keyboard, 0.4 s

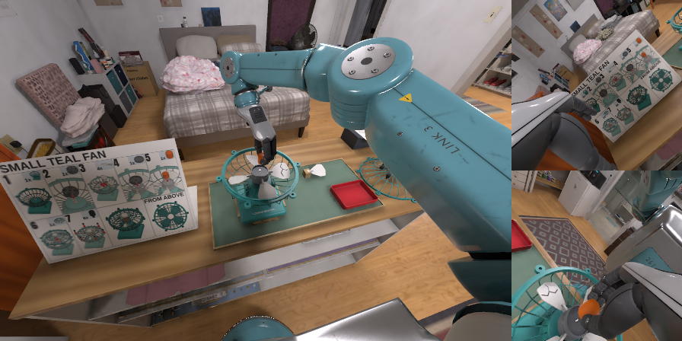R 19 317 367, 0 100 0, 43 0 -90, 20, tips 15 29 124, 24 64 125, 6 64 126. L -467 231 25, 0 100 0, 25 0 -97, 96, tips 15 12 123, 21 -106 124, 4 -106 125. Base. Head -14 46. Camera 548, 0 72 70, 100 0 0

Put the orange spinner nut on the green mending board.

R> d41 f3 w14 e34 x15
